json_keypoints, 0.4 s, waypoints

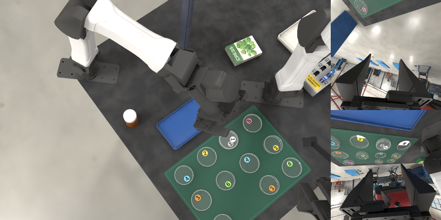R 211 127 122, 24 62 -75, -93 36 0, 75. L 407 343 220, 62 -5 -78, -14 97 -18, 75. Camera 472 20 974, -30 -5 -95, -14 99 -1
{"right": {"points": [182.2, 52.2, 211.5, 255.1, 109.4, 121.8, 167.1, 143.7, 121.9]}, "left": {"points": [332.2, 349.3, 313.8, 400.2, 389.6, 211.7, 413.9, 297.1, 228.6]}}

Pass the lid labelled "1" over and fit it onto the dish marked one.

{"done": true}
